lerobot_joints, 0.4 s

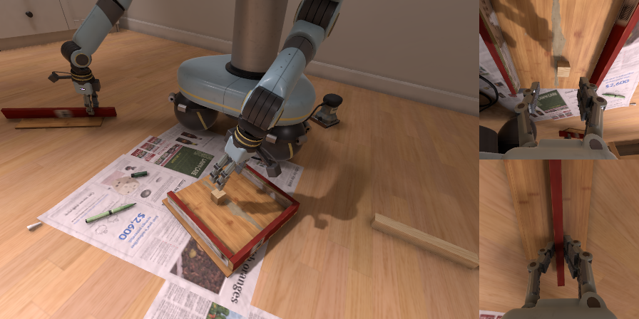R joints 17 29 50 26 -45 -143, 280 -561 37, -6 -19 -98, -78 -61 16, 15. L joints 18 -8 81 7 -72 -113, 398 118 107, -2 -26 -96, 95 -32 7, 68. Torso joints 6. Camera 792 289 526, -72 -26 -64, -42 90 11
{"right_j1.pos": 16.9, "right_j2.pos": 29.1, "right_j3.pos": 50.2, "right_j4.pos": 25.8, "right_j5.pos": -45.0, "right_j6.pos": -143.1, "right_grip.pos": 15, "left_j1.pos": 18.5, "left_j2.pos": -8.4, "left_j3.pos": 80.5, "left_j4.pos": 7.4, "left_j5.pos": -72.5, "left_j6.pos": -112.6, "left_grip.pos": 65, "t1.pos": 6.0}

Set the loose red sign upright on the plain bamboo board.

{"right_j1.pos": 17.1, "right_j2.pos": 29.0, "right_j3.pos": 49.9, "right_j4.pos": 25.8, "right_j5.pos": -44.8, "right_j6.pos": -143.3, "right_grip.pos": 44, "left_j1.pos": 18.5, "left_j2.pos": -8.4, "left_j3.pos": 80.5, "left_j4.pos": 7.4, "left_j5.pos": -72.5, "left_j6.pos": -112.6, "left_grip.pos": 65, "t1.pos": 6.0}
